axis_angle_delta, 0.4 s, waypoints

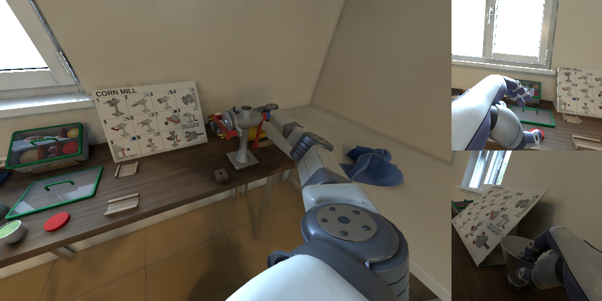R 651 -520 78, 41 61 -68, 69 29 67, 1, tips 15 37 125, 24 54 126, 7 53 126, -10 40 66, -21 39 60. L 439 264 160, 51 -72 -47, -80 -20 -57, 48, tips 15 -15 124, 24 -78 125, 6 -79 126, -10 -40 66, -21 -39 59. Head -40 38. Camera 116 -56 444, 60 -51 -61, -64 -76 0

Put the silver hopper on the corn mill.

right position: 0.0 0.0 0.4; rotation: -0.75 -0.61 -0.28 0.2; gripper: 0.0; thumb: 0.6 4.2 -2.7; index: -0.5 -2.0 -1.1; middle: -0.3 -2.2 -1.4; ring: 0.0 0.0 -0.5; little: 0.1 0.0 -0.3
left position: 0.0 0.0 -0.1; rotation: 0.00 0.00 1.00 0.5; gripper: 4.8; thumb: 0.1 0.0 0.0; index: 0.0 0.0 0.0; middle: 0.0 0.0 0.0; ring: 0.0 0.0 0.0; little: 0.1 0.0 -0.1
head: 0.1 0.0
